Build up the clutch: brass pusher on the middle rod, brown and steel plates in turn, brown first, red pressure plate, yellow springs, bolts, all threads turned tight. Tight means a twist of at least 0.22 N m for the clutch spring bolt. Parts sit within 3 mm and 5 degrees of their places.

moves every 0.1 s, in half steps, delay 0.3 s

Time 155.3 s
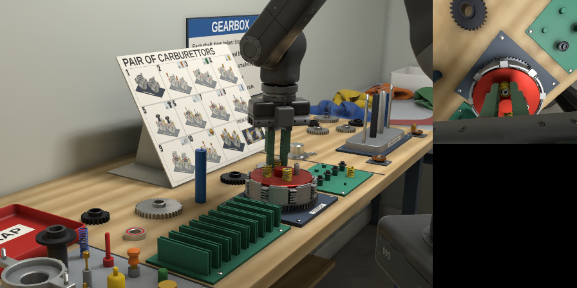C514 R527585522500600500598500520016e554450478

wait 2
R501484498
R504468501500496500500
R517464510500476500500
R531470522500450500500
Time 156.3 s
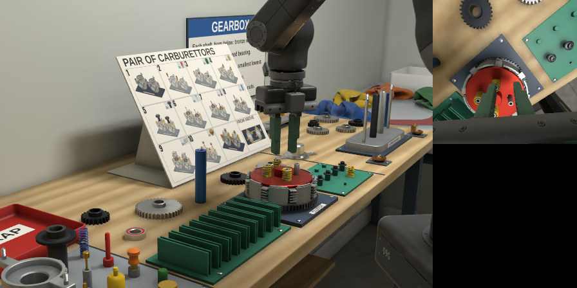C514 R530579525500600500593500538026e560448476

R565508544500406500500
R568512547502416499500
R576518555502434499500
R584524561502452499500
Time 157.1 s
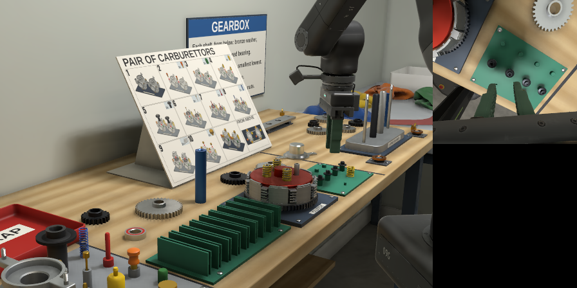C514 R562585548499600500494500600026e570451492

R510518505500496500500
R502510499
hold
R499500498
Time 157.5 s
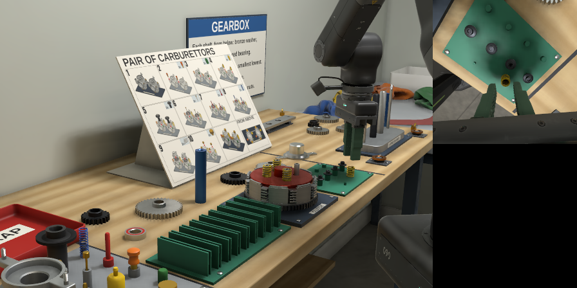C514 R572591556499600499481501598026e574456503

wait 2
R499504498
R499512498
R499524498
R498530499
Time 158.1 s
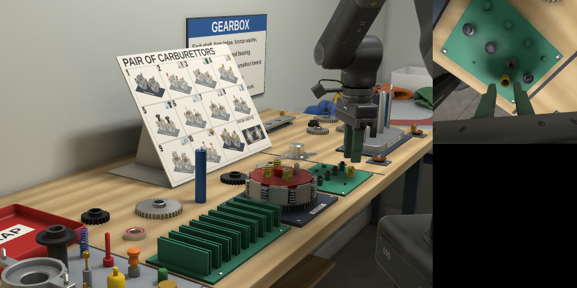C514 R572592557500600500481500598026e574457504

R498526499
R499516498
R499506498
hold
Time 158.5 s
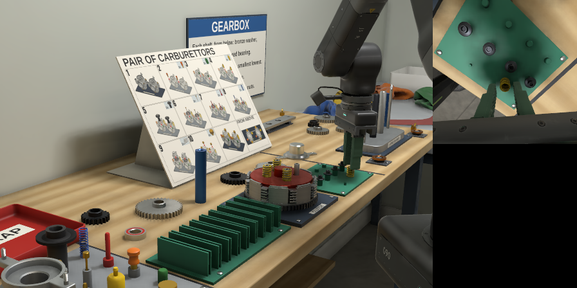C514 R572597557500600500481500598026e572459507

R499498498502500499484
hold
R499500498500500500500
hold
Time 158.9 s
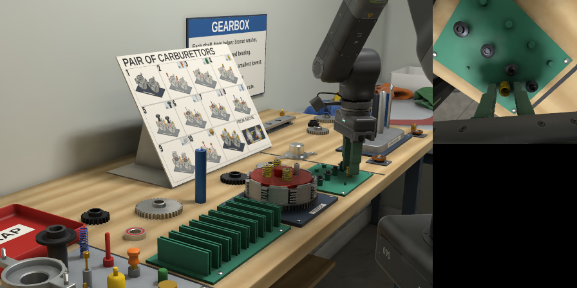C514 R572599557500600500481500598026e572461509

hold
R501498498
hold
hold
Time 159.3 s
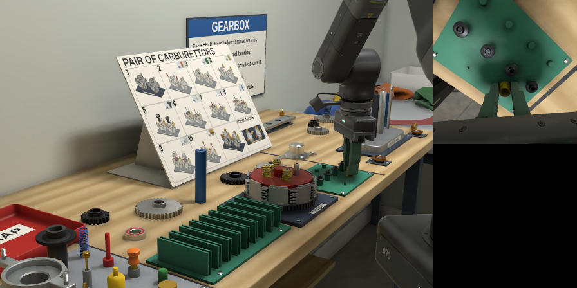C514 R572599557500600500481500598016e571461509

R499498498500500500490
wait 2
R499482498
R493460491
R475438472
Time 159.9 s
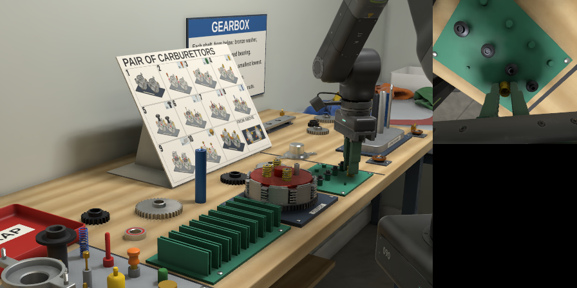C514 R572599557500600500481500598016e572461509

R454426449
R436430429
R423442414
R417458405
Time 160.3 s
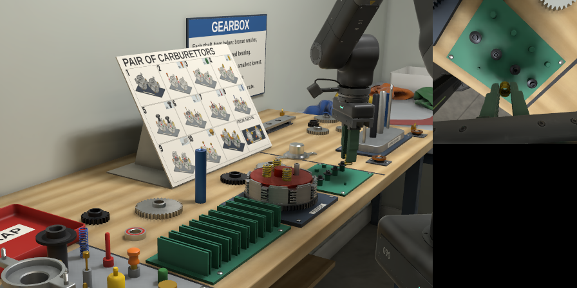C514 R570591554500600500481500598016e572456502

R414470404
R414478404
R418484411
R441498434
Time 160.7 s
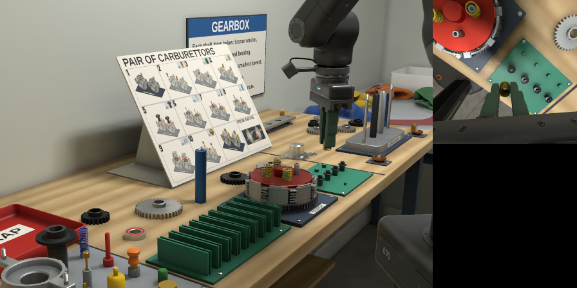C514 R552578534500600501481500598016e570446482

R466512460
R484516482
R494512493
hold
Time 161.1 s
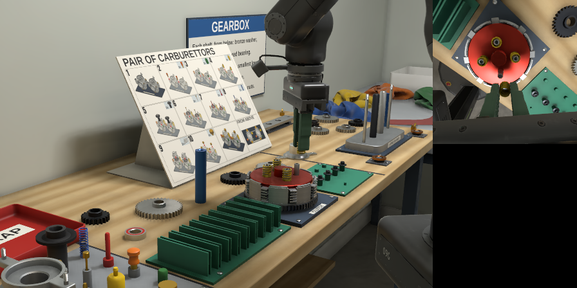C514 R538575519500600501481500598016e567444470

hold
hold
R502502499
R502506499
R501512498
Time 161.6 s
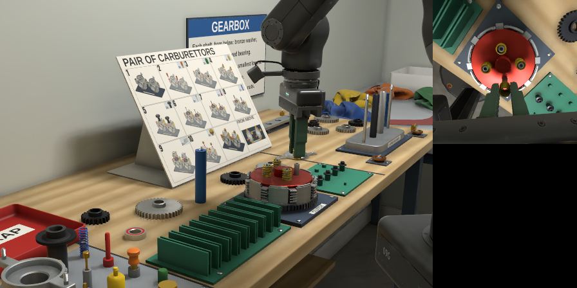C514 R536578517500600500481500598016e565444470

R501518498
R501524498
R501526498
R501522498
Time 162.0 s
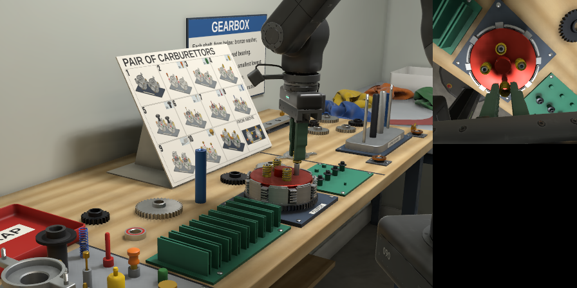C514 R536579517500600500481500598016e564445471

R500514500500500500510
hold
R501500498
hold
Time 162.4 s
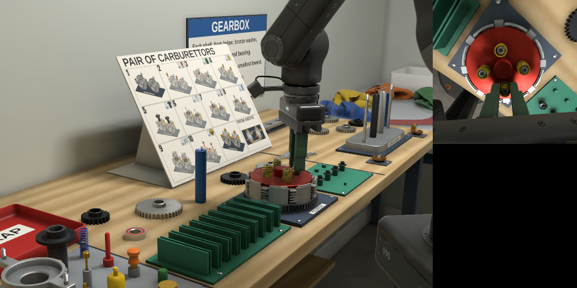C514 R536585517500600500481500598016e560447475

hold
hold
hold
hold
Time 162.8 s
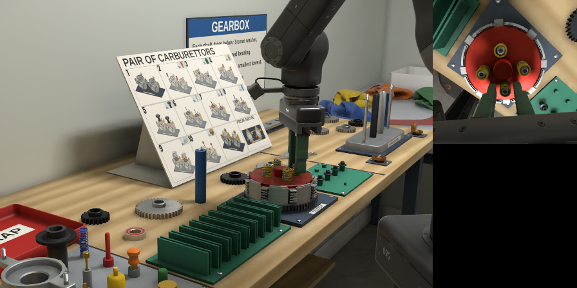C514 R536586517500600500481500598026e559447475

R500486500
R503470503500502500500
R516462520500514500500
R530464541500530500494
R545486564500546500500
R554514578502556499500
R553540576502560499500
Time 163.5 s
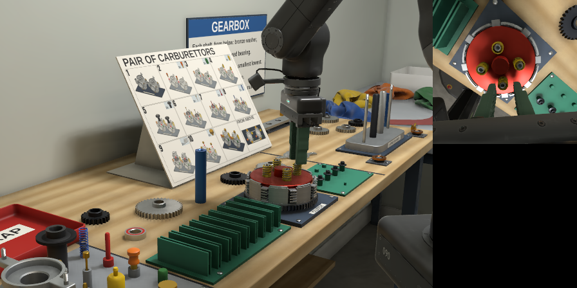C514 R537580519500600500485500599026e563445473

R545554564502554499500
R530552541500536500500
R516540520500520500500
R506522507502508499500
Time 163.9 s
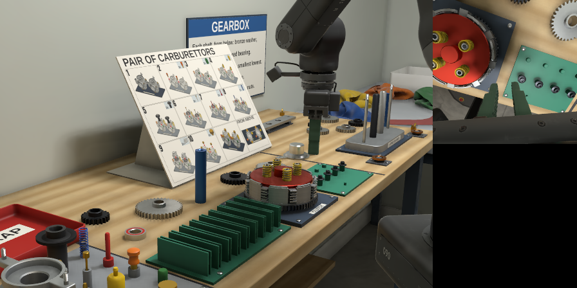C514 R548582534500600500524500597020e565448483

R502510501
hold
hold
hold
